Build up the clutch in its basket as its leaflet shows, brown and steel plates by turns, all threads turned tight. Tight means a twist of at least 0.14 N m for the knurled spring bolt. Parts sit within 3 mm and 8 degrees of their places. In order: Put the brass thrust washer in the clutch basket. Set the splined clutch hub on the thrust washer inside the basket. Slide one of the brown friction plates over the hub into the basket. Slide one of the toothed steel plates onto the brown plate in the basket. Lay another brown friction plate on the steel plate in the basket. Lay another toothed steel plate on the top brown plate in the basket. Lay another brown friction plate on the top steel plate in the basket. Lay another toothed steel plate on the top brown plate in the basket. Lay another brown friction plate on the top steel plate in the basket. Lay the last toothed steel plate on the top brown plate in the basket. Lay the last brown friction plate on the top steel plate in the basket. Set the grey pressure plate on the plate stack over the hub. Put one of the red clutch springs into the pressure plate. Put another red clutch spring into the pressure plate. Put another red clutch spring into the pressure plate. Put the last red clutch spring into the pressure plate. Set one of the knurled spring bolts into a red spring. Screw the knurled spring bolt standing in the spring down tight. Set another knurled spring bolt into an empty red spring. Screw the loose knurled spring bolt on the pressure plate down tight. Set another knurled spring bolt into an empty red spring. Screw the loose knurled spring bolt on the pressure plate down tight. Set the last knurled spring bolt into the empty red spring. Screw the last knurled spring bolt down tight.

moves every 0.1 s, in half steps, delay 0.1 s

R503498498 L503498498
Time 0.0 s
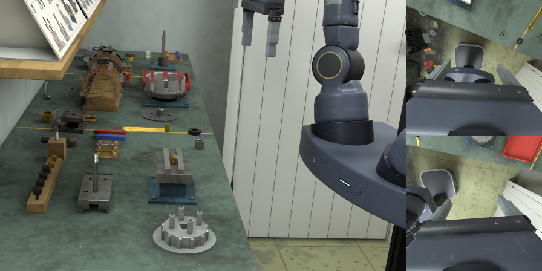C519 R537556699500600500466500594110e595498645 L537561561500600500466500594110e605499522

B500496498
B500486491
B500473482
L501500507 B500460475
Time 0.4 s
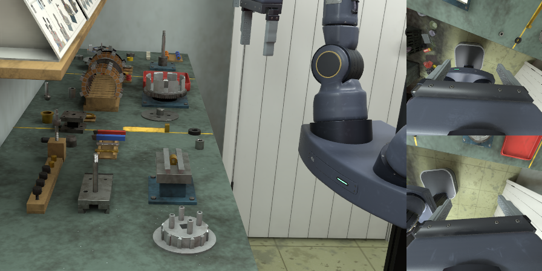C519 R539556703500600500467500595110e595498648 L535561565500600500467500594110e604499525

B499449468
B498442463
B498440461
B499439461
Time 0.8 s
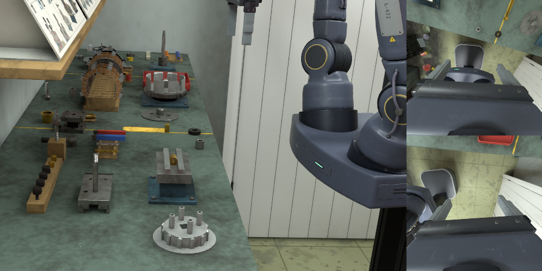C519 R544556734500600500477500597110e595498670 L527561597500600500477500597110e592499547

B499443464
B499448468
B499458473
B499469480
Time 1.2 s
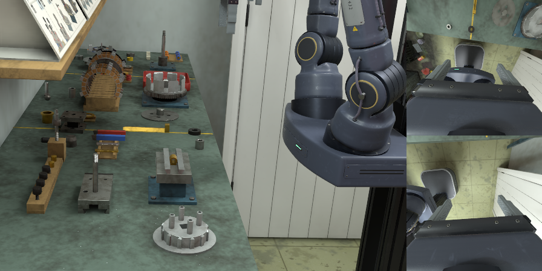C519 R553557765500600500487500599110e597498697 L522561631500600500487500599110e581499575

B500483488
hold
hold
hold
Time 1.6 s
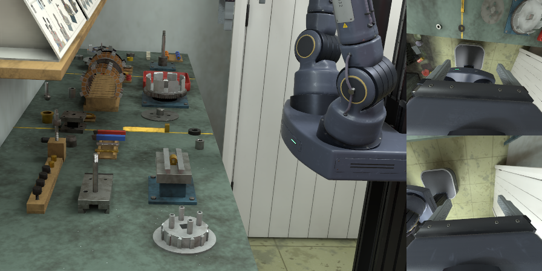C519 R557556772500600500490500600110e599498706 L522561639500600500490500600110e578499585

hold
hold
hold
hold
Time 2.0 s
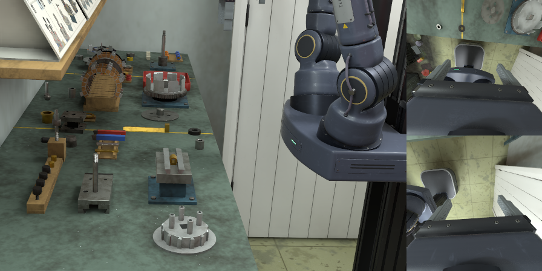C519 R556557773500600500490500600110e599498707 L522561640500600500490500600110e578499585

R491504479500494503460 L500504477500500500464
R480512459499486506460 L497512454500498500500
R466520432498476507460 L493520427500496500500
R455524415497470510500 L492526409500496500500
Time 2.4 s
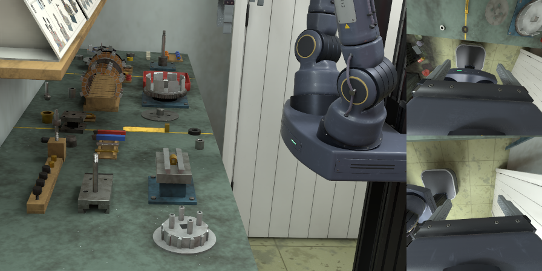C519 R553558767498600499483500599110e601497705 L521563633500600500489500599110e579499582

R450528409497470512500 L490528398500496500500
R451528406496474511460 L489528396500496500500
R449528405496480511469 L489528396500496500500
R449526405496484511500 L489528396500496500500
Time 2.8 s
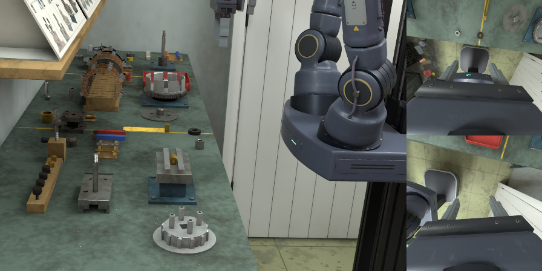C519 R542565747491599496463500593070e607497701 L518569612500600500486500599074e584499572

R451524406494488512500 L489526396500496500500
R449524405494492512500 L489526396498496501500
R451524403496494511500 L489526396498496501500
R453524407495496509500 L490526398500496500500
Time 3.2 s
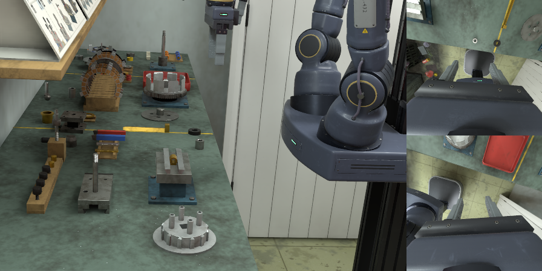C519 R531571727483598492456500590052e611497700 L515575589500600500483500599074e587499565

R451524406495498509500 L489526396500496500500
R450524409495498509500 L488526399498496501500
R452524408495500509500 L488526399498496501500
R449524408494500512500 L488526399500496500500
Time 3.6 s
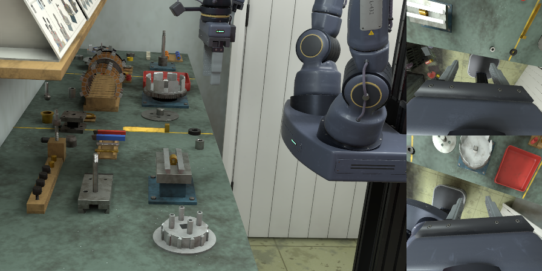C519 R520576707477597488454500589052e609498704 L513581567500600500480500598074e588500561

R445526408494502512500 L489526396500496500500
R444526411495502509500 L489526396498496501500
R440528415496504508500 L488526399498496501500
R438530419496504508500 L488526399500496500500
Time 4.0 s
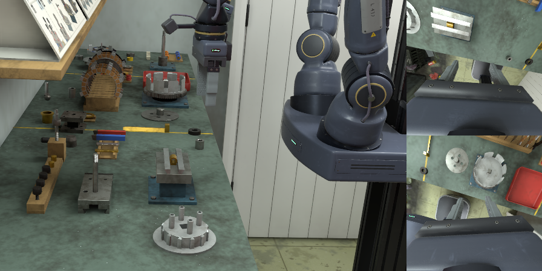C519 R508582687470594486455500589052e599499710 L510587545500600500477500597074e584502558

R435532422495506509500 L487526398500496500500
R432532424495508509500e393530529 L490528398500496500500
R428534429496508508500 L490528401498496501500
R425536435498510507500 L488528399498496501500
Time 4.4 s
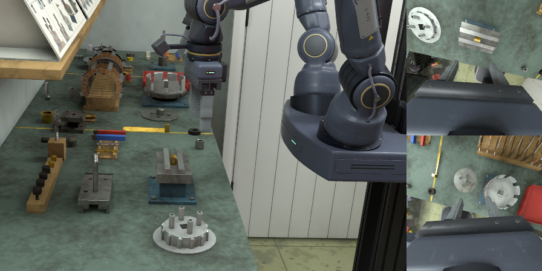C519 R495589672465592484459500591052e578504718 L508593525501600501475500597074e575507553

R423536439498512507500 L490530401498496501500
R421538443498512507500 L490532401500496500500
R419540450498512507500 L489534403500496500500
R417542454499514506500 L489536403498496501500
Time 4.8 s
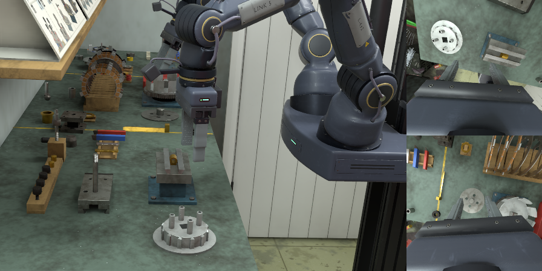C519 R476598656459590486467500594052e555511714 L505600500501600501472500596074e566516545

R414542456499516506500e416548449 L489536403498496501500
R411542459499516506500e422554447 L490536408
R412542463499516506500e430556441 L492528429498498501500
R412544463499516506500e433560436 L497518451498498501500
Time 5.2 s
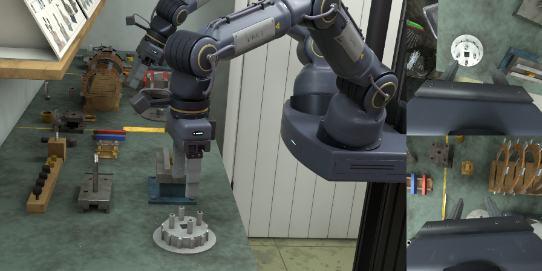C519 R460606647455589489476500597052e537521703 L502608482501600501470500595074e558531534

R416540465499516506500e440564438 L498506478
R418540465499516506500
R436532474498512504500
R455520485500508503500
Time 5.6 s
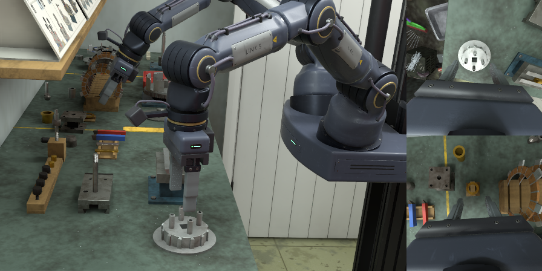C519 R441616637452587494487500599052e524535689 L502611475500600500469500595074e556537531

R478506497
R494500502
hold
hold
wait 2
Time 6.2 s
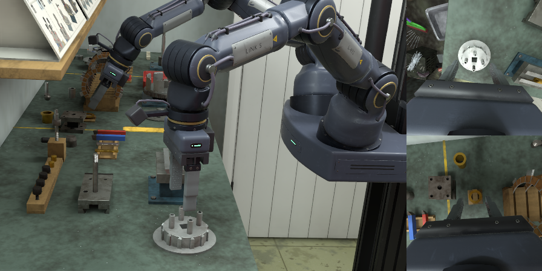C519 R435619635451587496491500600052e521540684 L502610475500600500469500595074e556537531

R504496505 L502496503
L502494503
hold
hold
hold
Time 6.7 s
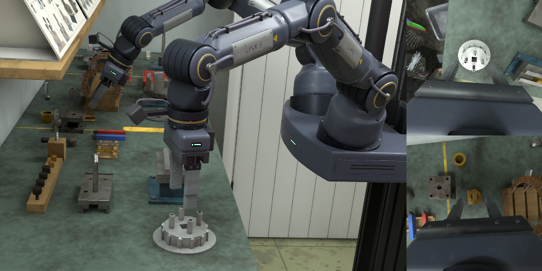C519 R435619635450587496491500600052e521540685 L502610476500600500469500595074e556537531

R497510502498500501500
R491522505 L502498503
R488528504
R486526501
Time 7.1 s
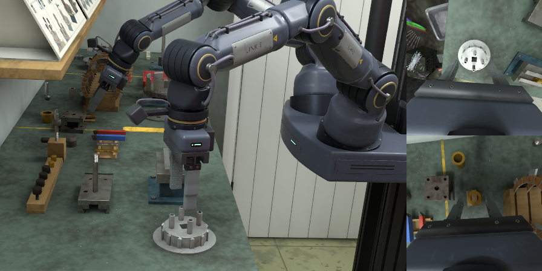C519 R434622635450587495491500600052e520542684 L502610476500600500469500595074e556537531

R487524500
R490520503
R495512504
hold
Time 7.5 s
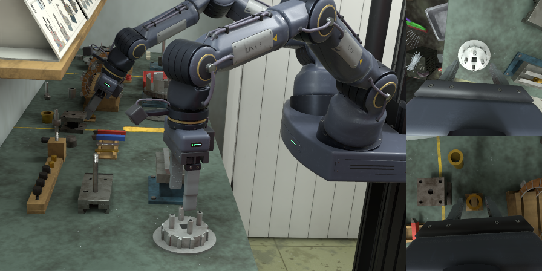C519 R431627635450587495491500600052e518546683 L502610476500600500469500595074e556537531

hold
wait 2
R501498502500502500460
R501498502500502500460
R503498500500500500460
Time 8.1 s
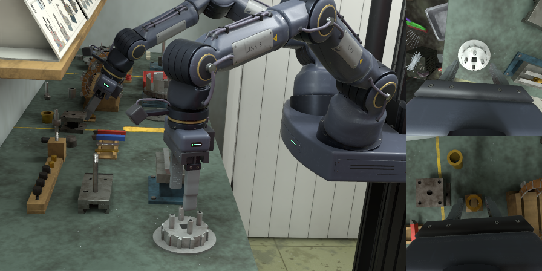C519 R430627635450587496492500600052e518547682 L502610476500600500469500595074e556537531

hold
hold
R502498503500500500462
hold
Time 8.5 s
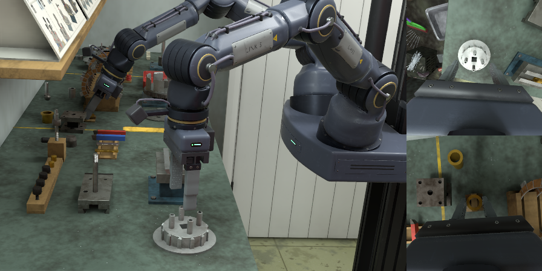C519 R431627635450587496491500600037e518547682 L502610476500600500469500595074e556537531

hold
R502488503
R504466502
R522446503
R551432506
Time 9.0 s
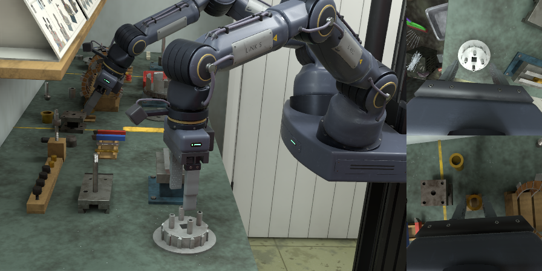C519 R431623635450587496491500600037e519545683 L502610476500600500469500595074e556537531

R573428511e543426535
R583430521e551424541
R582442539500500500500e557430549
R576454560e561438557
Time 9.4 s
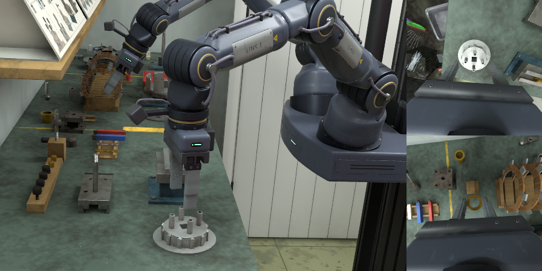C519 R447608638450586496491500600037e528530689 L502610476500600500469500595074e556537531

R568468579e560448562
R559480593e561458567
R550490601
R545496605
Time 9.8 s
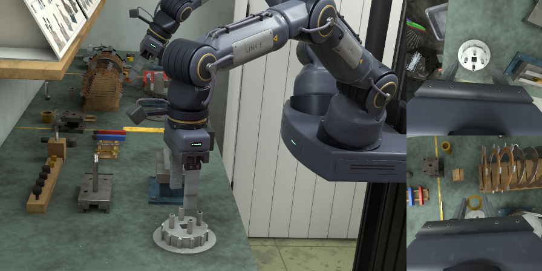C519 R460602655449586495491500600037e541517703 L502610476500600500469500595074e556537531

R546500606
R548504602
R552508597
R558512592
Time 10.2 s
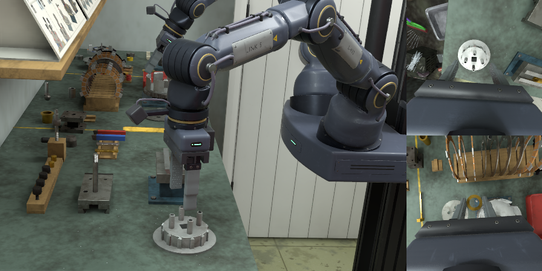C519 R470602678450586495491500600037e555512714 L502610476500600500469500595074e556537531

R555514579 L501498502
R544514555
R528510532
hold
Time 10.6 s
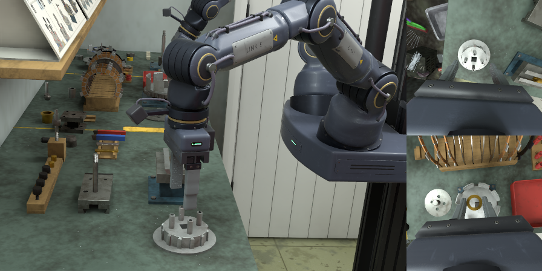C519 R480606692450586495491500600037e567508719 L502610476500600500469500595074e556537531

hold
hold
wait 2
R503500500
hold
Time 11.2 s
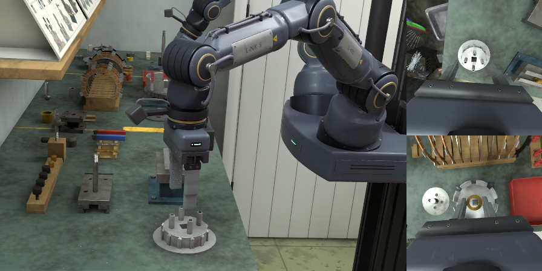C519 R481606693450586496491500600037e568508720 L502610476500600500469500595074e556537531

hold
hold
R501512502
R501526504
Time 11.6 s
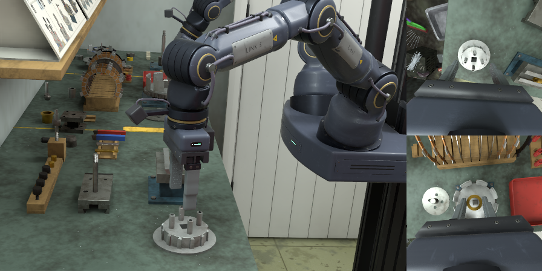C519 R481606693450586496491500600037e568508720 L502610476500600500469500595074e556537531

R501536504
R501538502
R503534500
R503528500e477512503
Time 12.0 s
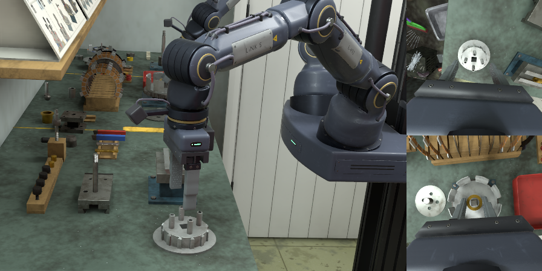C519 R481614693450586496491500600037e563510719 L502610476500600500469500595074e556537531

R501516502e485510507
Re494504502
R503500500
hold
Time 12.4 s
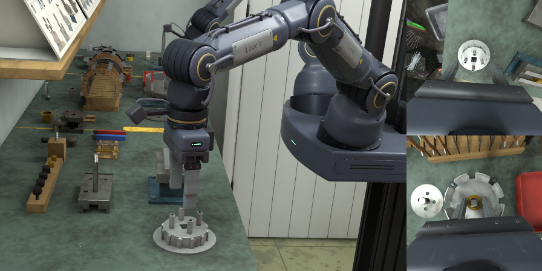C519 R481617693450586496491500600037e560511720 L502610476500600500469500595074e556537531

hold
R501498502 L507514502500498500500
L511530504
L512540506500498500500
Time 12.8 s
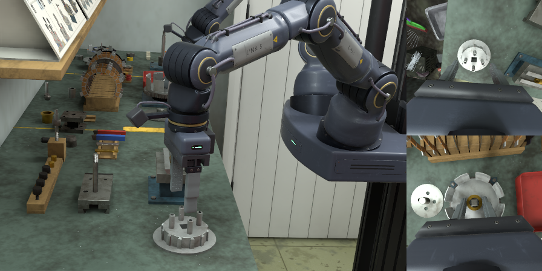C519 R481617693450586496491500600037e560511719 L502612476500600500468500595074e556537531

L509540505
L507536502
L504530502
L503516500
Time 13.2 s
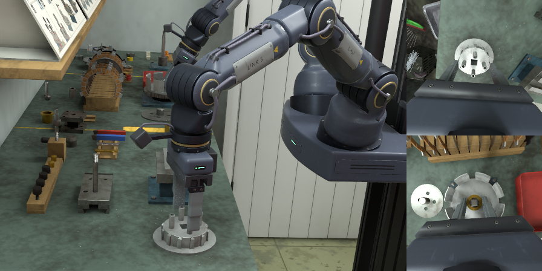C519 R481617693450586496491500600037e560511719 L504621476500600500468500595074e556538530

hold
L501498502
hold
R501500502499500498513 L501498502500498500460
L501498502500498500460
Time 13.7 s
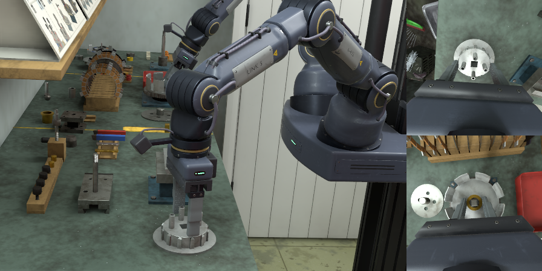C519 R481617693450586496491500600037e560511719 L504622476500600500468500595074e556539530

L501498502500500500460
R503498500 L503498500500500500460
L503498500501500502460
L503498500501500502490
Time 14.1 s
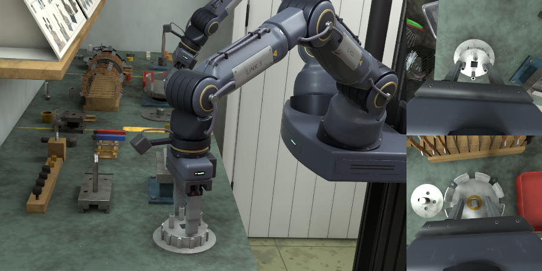C519 R481617693451587495491501600050e560511720 L504622476500600500467500594060e555539530

R501496502 L503494500500500500490
R501480502 L502476503500500500490
R502458503 L503452510
R504438505499506498500 L507426531498502501500
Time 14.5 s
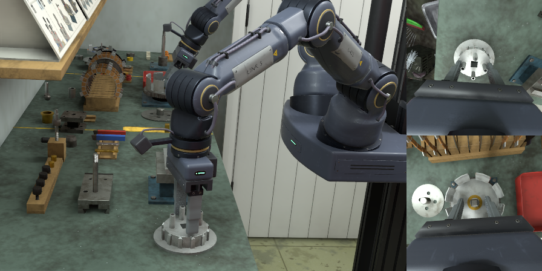C519 R481616693451587495491501600050e561511720 L504621476500600501467500594060e556538530

R505432506498512494500 L512412554498504501500
R506440508495524484500 L515406570500504500500
R509454511493536475500 L517408576500504500500
R510470510490540472500 L514416578500504500500
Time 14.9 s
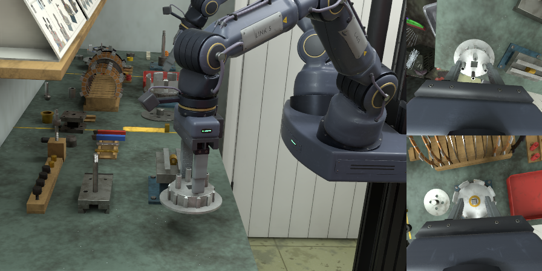C519 R481604694453588498498502600050e569508720 L505607484500600500469500595060e562525537

R513480510490542472500 L511422584500504500500
R514488512492542473500 L507434592502504499500
R513490510492542473500 L502446601502504499500
R512486511490540472500 L495462606500506500500
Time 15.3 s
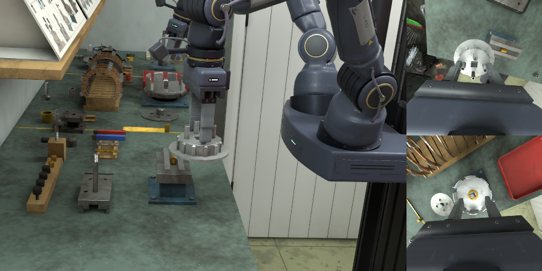C519 R484598696475597503533506594050e565508719 L508589504500600500472500596060e571512547

R512486511492540473500 L491474610500506500500
R512484508494534477500 L486486611501506502500
R509486505496524483500 L485494609
R505492503498514491500 L484502608500504500500
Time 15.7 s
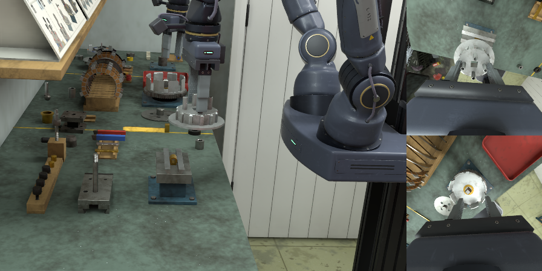C519 R486595698496600501559502580050e560511718 L505583528500600500476500597060e577506554

L481506610500506500500
R503498500 L479510611502506499500
L481512607502506499500
L479516609
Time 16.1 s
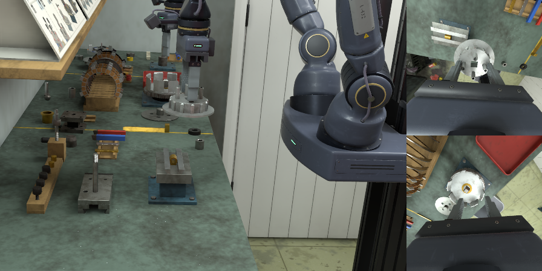C519 R486594698500600500565500576050e559511718 L501585551500600500479500598060e576504559

L479516609501504502500
L479514609501506502500
L481514605500506500500e465506546
L481514607500506500500
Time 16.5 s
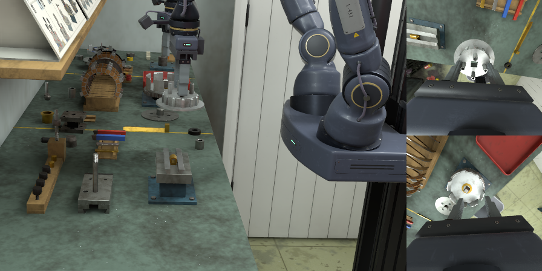C519 R486594698500600500564500577050e559511718 L496589575500600500483500599060e570505566

L482512609
L487510608500504500500
L488510610501506502500
L489508608501506502500
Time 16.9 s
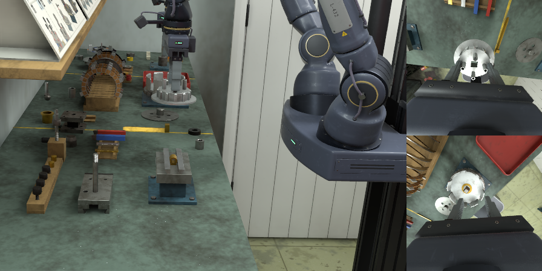C519 R486594698500600500564500577050e559511718 L491593599500600500486500599060e562507577

L490506603500504500500
L494504582
L497502554501502502500
L500498526
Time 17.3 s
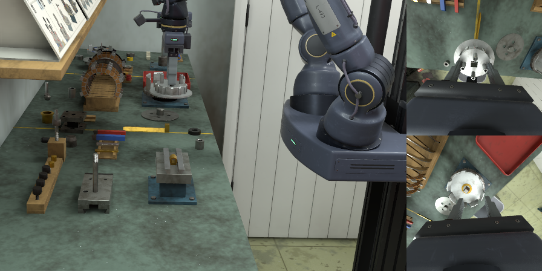C519 R486594699500600500564500577050e559511718 L489595620500600500489500599060e556511589

L502496506
hold
L502496499
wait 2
R503498498 L502496496
L503496495
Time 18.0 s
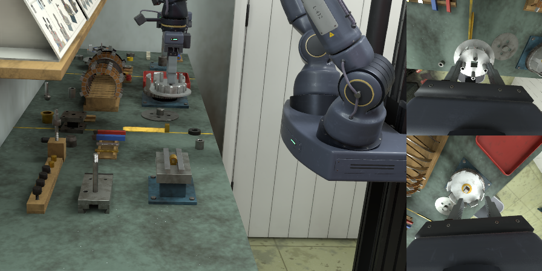C519 R486594699500600500564500577050e559511718 L488596624500600500490500600060e555512590

hold
R503498498
hold
hold
B500497500
